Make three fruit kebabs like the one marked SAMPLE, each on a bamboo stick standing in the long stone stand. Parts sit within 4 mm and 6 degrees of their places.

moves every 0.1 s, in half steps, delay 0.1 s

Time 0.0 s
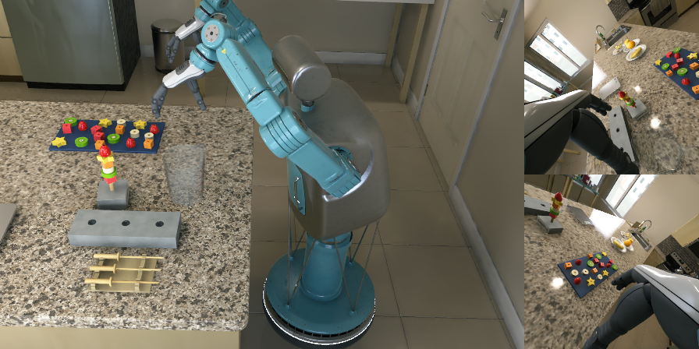C538 R442688643500600500404500474096t515488623i521606624m504606625e489688698 L452671532500600500596500527096t515512623i521394624m504394625e518660492

hold
Lm500502500
Li498500500m500519499
Li496500500m500544485
Li495500500m501556462
Lm502543456
Li498500500m502519468
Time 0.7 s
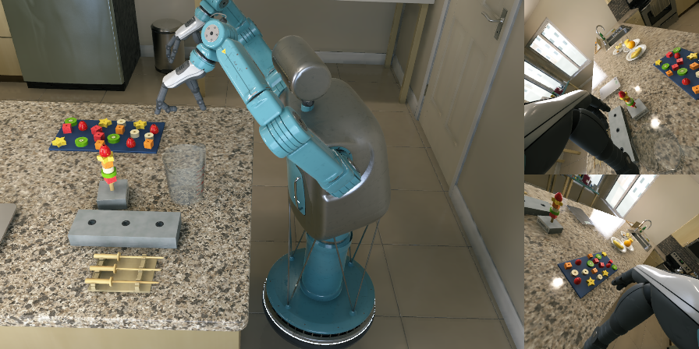C538 R442688643500600500404500474096t515488623i521606624m504606625e489688698 L452671532500600500596500527077t515512623i517395624m505446601e518660492

hold
Lm500501493
Lm500500495
R502496499 L503496501
R503484501e490496495 L503484501e487502501
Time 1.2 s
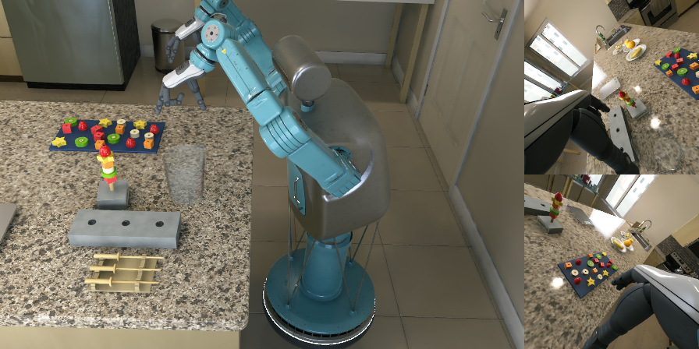C538 R442688643500600500404500474096t515488623i521606624m504606625e489688698 L452671532500600500596500527072t515512623i516395624m506456575e518660492

R504468500e486486492 L504468500e480496504
R503458501e487474490 L504456500e483486507
R503448501501500502500e489466489 L504448500499500503500e488476513
R501446502e490464487 L501446502e492472518
R500456500500500500500e495466491 L500456500500500500500e495472515
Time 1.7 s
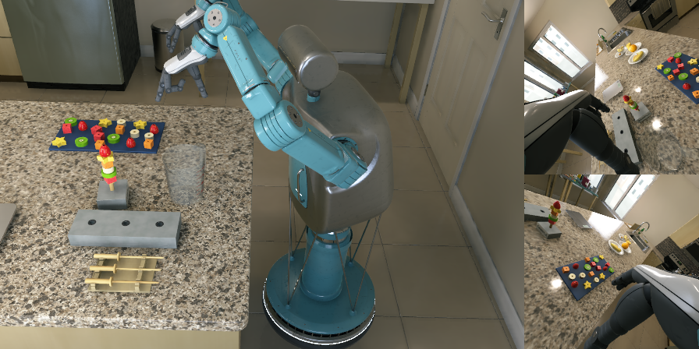C538 R443678643499600500404499473096t515488623i521606624m504606625e486683696 L453660532499600500596501526072t515512623i516395624m506456575e515657494

R500458500e497466493 L500458500e497470514
R500460500e500464494 L500460500e498470511
R500456500e499464492 L500456500e499468515
R500460500e499466492 L497462499e499470513
R499464498e500468494 L498466501e500472511
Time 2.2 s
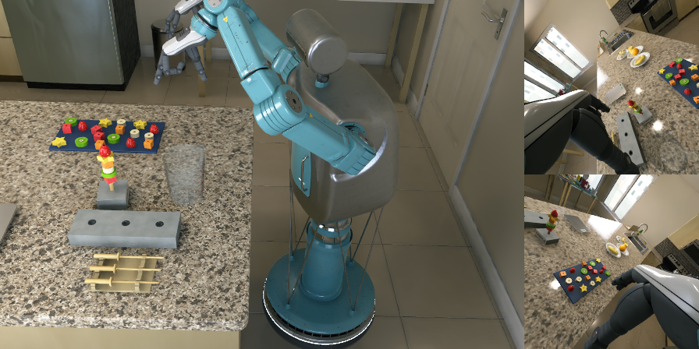C538 R443666643499600500404499473096t515488623i521606624m504606625e485674694 L453649532499600500596501526072t515512623i516395624m506456575e514649498

R498466501e500468494 L498466501e500472511
R498464501e499470492 L500464500e500472511
R497464499e496470491 L497464499e499472513
R497468499e496472491 L497466499e496474512
R497468499e496472491 L497468499e494476513
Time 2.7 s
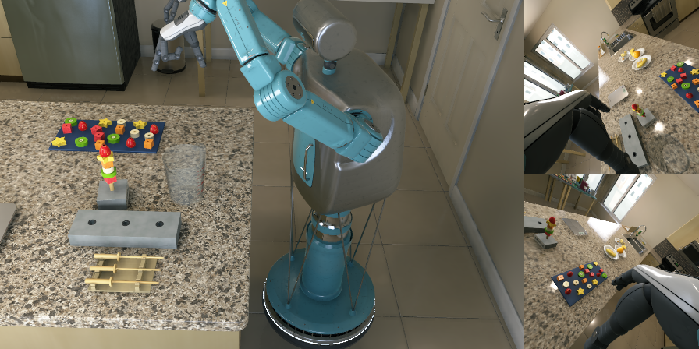C538 R442657643499600500404499473096t515488623i521606624m504606625e485665692 L453639532499600500596501526072t515512623i516395624m506456575e514642501

R497472499e497474493 L497474499499500498500e494480511
R497484499e499482498 L496486500e490490508
L496496500e493502503
Le494506502
hold
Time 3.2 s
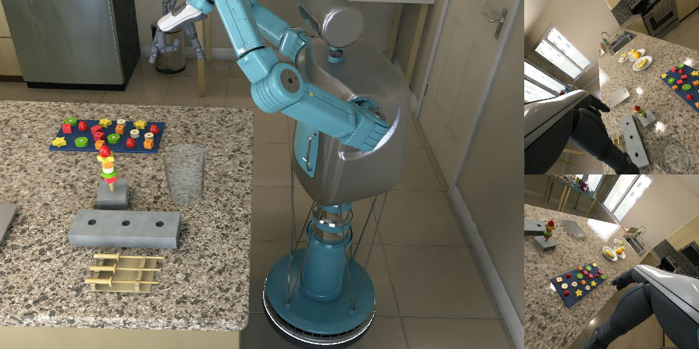C538 R442653643499600500404499473096t515488623i521606624m504606625e485661691 L452635532500600500596500526072t515512623i516395624m506456575e512638503

R500498500499500498500
hold
R500498500
B502505497
B505515493
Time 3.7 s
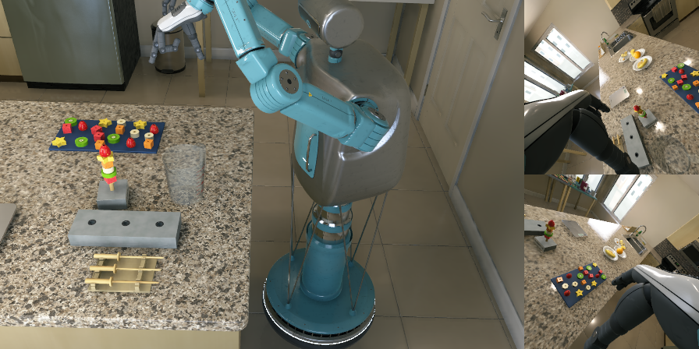C538 R442653643500600500404500473096t515488623i521606624m504606625e485661690 L452635532500600500596500526072t515512623i516395624m506456575e512638503

B508526487
B511537482
B515546477
B517553474
B519557472
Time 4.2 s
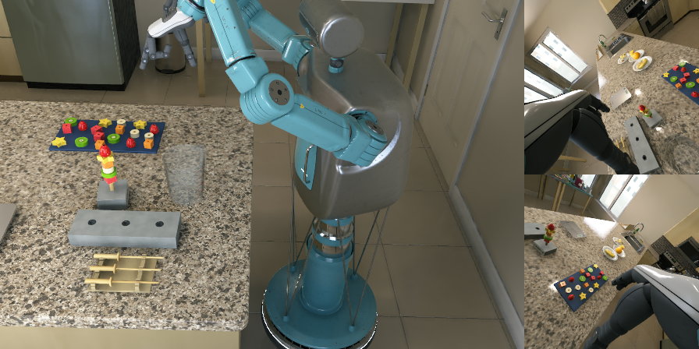C538 R445652632500600499402500480096t515488623i521606624m504606625e489660679 L447635521500600499598500520072t515512623i516395624m506456575e507638490

B520560470
B521561469
B520560470
B519556472
B516550475
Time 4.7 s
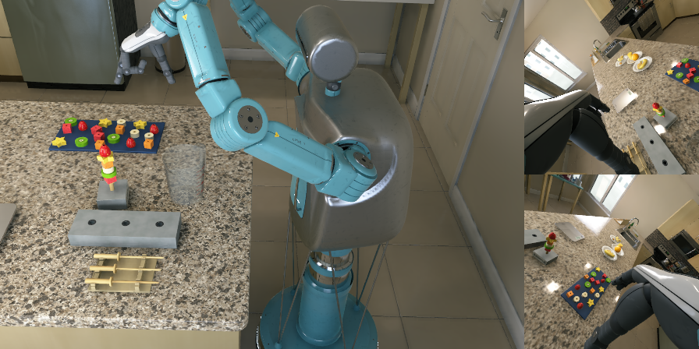C538 R447652612500600500400500491096t515488623i521606624m504606625e497660653 L437635500500600500600500509072t515512623i516395624m506456575e493638464

B514543479
B511534483
B507523488
B504512494
L502498506500500500500
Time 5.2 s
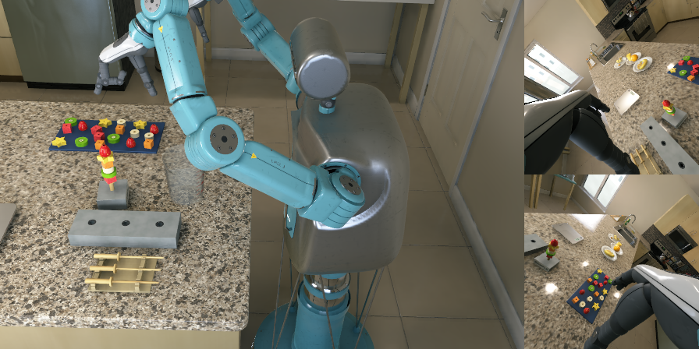C538 R448652599500600500400500498096t515488623i521606624m504606625e501660636 L430635489500600500600500502072t515512623i516395624m506456575e482638448

hold
hold
hold
hold
hold
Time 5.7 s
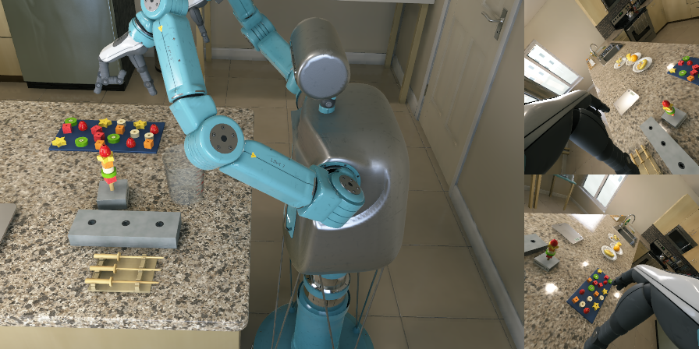C538 R448652600500600500400500498096t515488623i521606624m504606625e501660635 L430635489500600500600500502072t515512623i516395624m506456575e482638447

hold
L497516497496510501500t500495501i500505501e496508484
L492532490494520500500t500489501i500511501e497514465
L490548485491528499500t500488501i500512501e498520451
L490554485489534500500t500487500i500513500e500522446
L490560485488536502500t499488500i499513500e500528444
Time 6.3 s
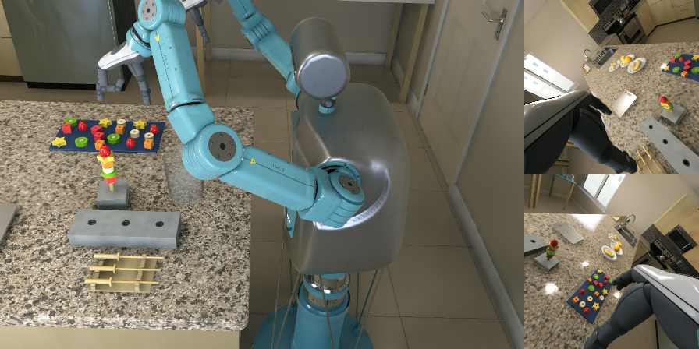C538 R448652600500600500400500498096t515488623i521606624m504606625e501660635 L429641488499600496599500490057t515503624i516405625m506456575e481641441

L489560483490536502500t499487500i499513500e497536449
L489562483490536502500t500486500i500513500e495546455
L487562484489538504500t500488500i500512500e495548459
L487562484490538506500t500490500i500512500e497544460
L489564483490536506500t500491500i500511500
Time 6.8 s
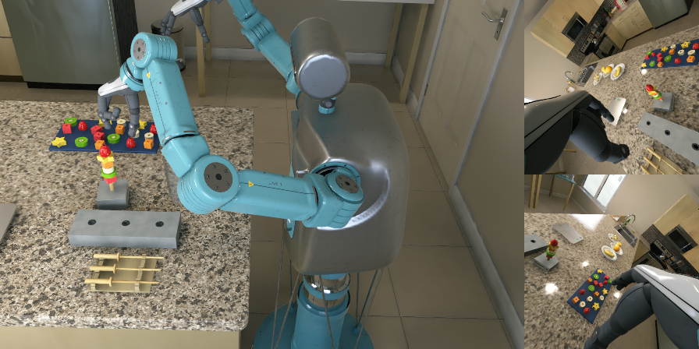C538 R448652600500600500400500498096t515488623i521606624m504606625e501660635 L426657483494599486591500458028t515484624i515424625m506456575e480651428

L489564483491536505500t500491500i500505500
L490566485491536505500t501495500
L489566483492536507500t501493498i501509498m500500499
L491566482490536508500t500499500i500502500m500501500e505556470
L491568482490536508500t500495499i500504499m500500499
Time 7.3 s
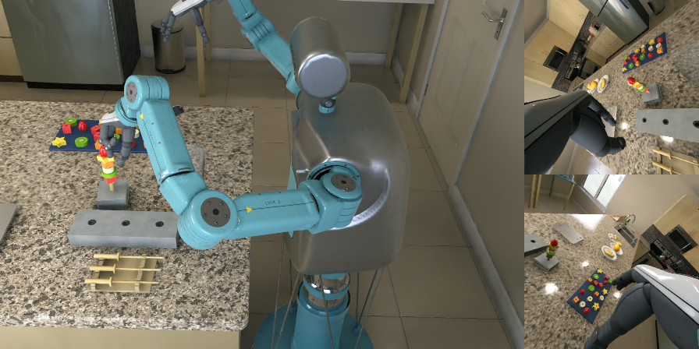C538 R448652600500600500400500498096t515488623i521606624m504606625e501660635 L422674479482597482572500431012t515473624i515434625m506456574e481664418

L489570483493536509500t501485496i502512496m500500498
L488570481495536508500t500500501i499500500m500499500
L490572480495536510500t501494499i501507499m500500499
L490574480495536510500t499508503i498491503m500500502
L490576480495538510500t499505501
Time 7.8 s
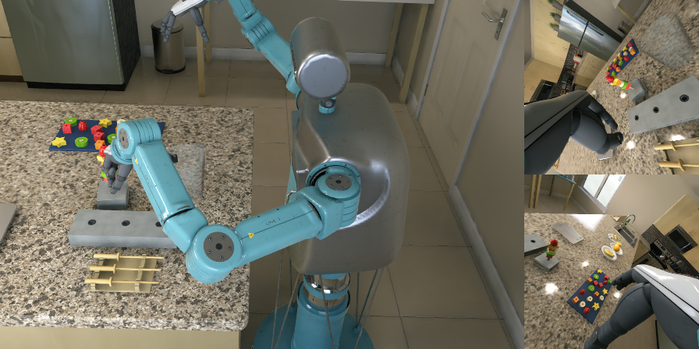C538 R448652600500600500400500498096t515488623i521606624m504606625e501660635 L419692474468593484545500411002t516466623i516442624m506456573e484678411

L488580481495538510500
L488586481496536512500t500503500
L490594480496536512500i500499500
L490598480498534511500
L492592484499528509500e520540490
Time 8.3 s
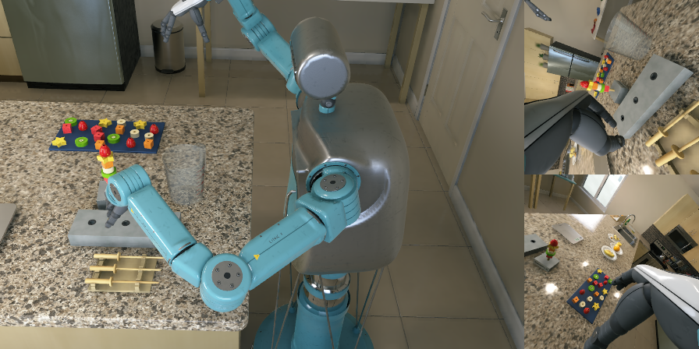C538 R448652600500600500400500498096t515488623i521606624m504606625e501660635 L416714469455589494514500401010t515471624i515436626m506456575e490691405

L494578490500520506500e513530495
L498550494500510504500
L499524498
hold
hold
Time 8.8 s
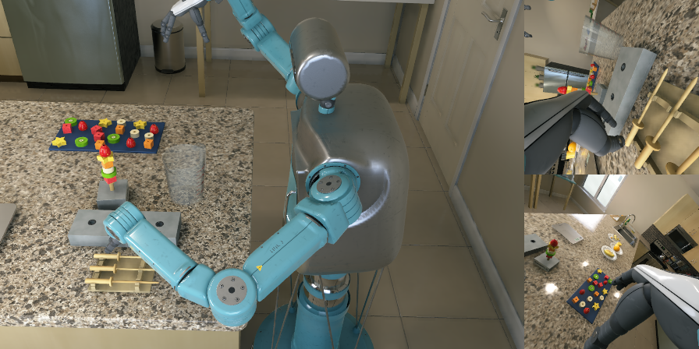C538 R448652600500600500400500498096t515488623i521606624m504606625e501660635 L414730467450586501498500400010t515471624i515436625m506456575e494698404

hold
L496516501
L494534502499498498500
L497542503
L499540503
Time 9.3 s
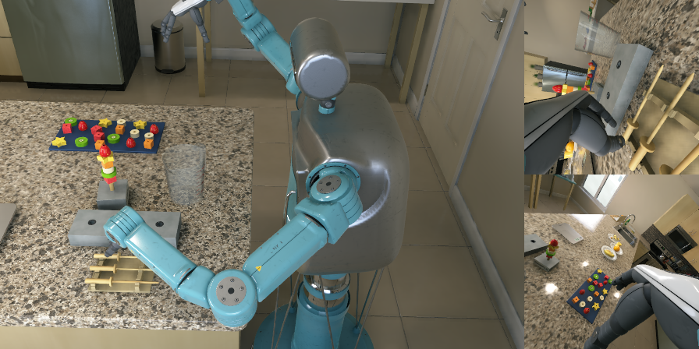C538 R448652600500600500400500498096t515488623i521606624m504606625e501660635 L414735467450587500499500400010t515471624i515436625m506456575e493700405

L498532501
L500526500
L500514500
L500506500
hold
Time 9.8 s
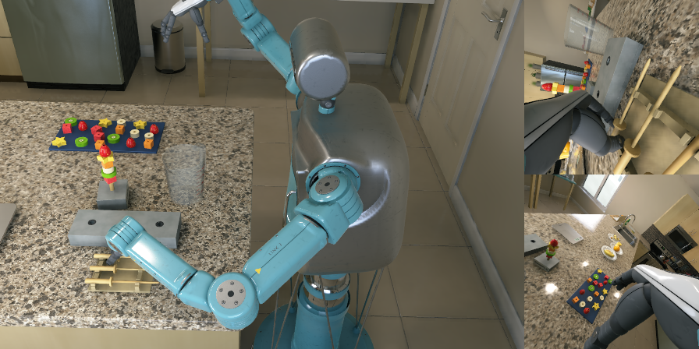C538 R448652600500600500400500498096t515488623i521606624m504606625e501660635 L413742468450587500499500400010t515471624i515436625m506456575e494703406

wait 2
Lt500495500i500505500
L500502500
Li501505500
Lt500496500i501506500
Lt500496500i501505500
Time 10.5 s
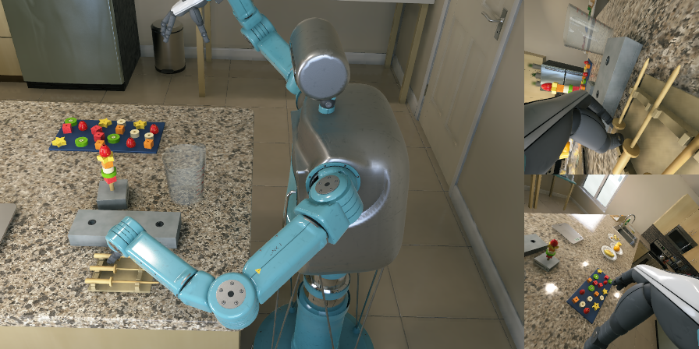C538 R448652600500600500400500498096t515488623i521606624m504606625e501660635 L413742468450587500499500400003t515467624i516441626m506456575e494703406

Lt500496500i500506500
Lt500497499i500504498m500500499
Lt501493497i501508496m500500497
Lt501489496i502511495
Lt501489497i502510497m500500497
